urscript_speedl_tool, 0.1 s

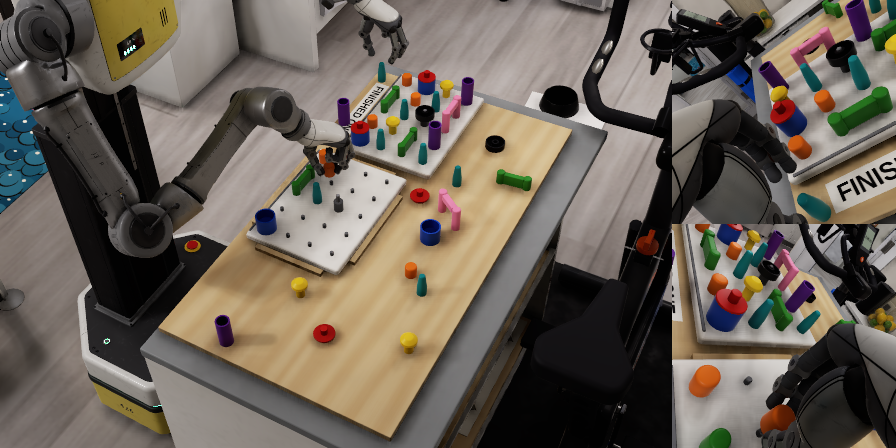R -71 1286 1391, 3 100 -1, 95 -2 30, 17, tips 15 30 134, 26 62 135, 6 63 135, -11 47 60. L 52 1278 1773, 0 100 0, -92 0 39, 38, tips 14 -24 134, 25 -78 136, 7 -78 135, -11 -44 71. Base. Camera 2190, -3 72 69, 100 5 0

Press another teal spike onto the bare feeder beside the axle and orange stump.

speedl(in_tool([-0.011, -0.004, 0.000, 0.00, 0.00, 0.00]), a=5) # right
rq_move(251) # right
set_thumb([0.000, 0.000, 0.000]) # right
set_index([0.000, 0.000, 0.000]) # right
set_middle([0.000, 0.000, 0.000]) # right
set_ring([0.000, 0.000, 0.000]) # right
speedl(in_tool([0.010, -0.004, -0.001, 0.00, 0.00, 0.00]), a=5) # left
rq_move(162) # left
set_thumb([0.000, 0.000, 0.000]) # left
set_index([0.000, 0.000, 0.000]) # left
set_middle([0.000, 0.000, 0.000]) # left
set_ring([0.000, 0.000, 0.000]) # left
set_base([0.000, 0.000, 0.00])
